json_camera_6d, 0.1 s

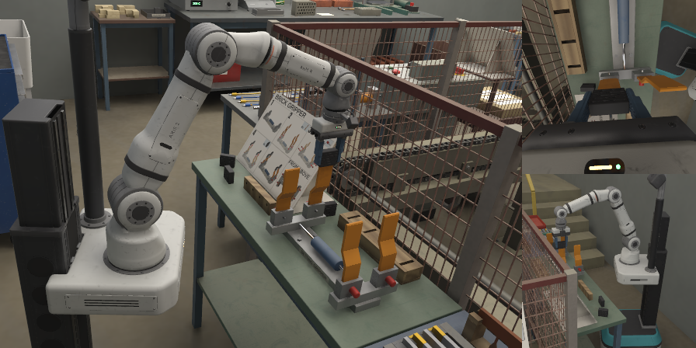R 187 -43 1377, -9 88 47, -89 15 -44, 56. Base. Camera 1657, 9 -88 -46
{"arm": {"position": [0.187, -0.043, 1.377], "rotation": [0.457, 0.453, -0.766, -0.885, 0.147, -0.441], "gripper": 0.056}, "base": [0.000, 0.000, 0.000]}

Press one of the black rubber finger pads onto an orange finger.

{"arm": {"position": [0.186, -0.039, 1.380], "rotation": [0.457, 0.453, -0.766, -0.885, 0.148, -0.441], "gripper": 0.046}, "base": [0.000, 0.000, 0.000]}
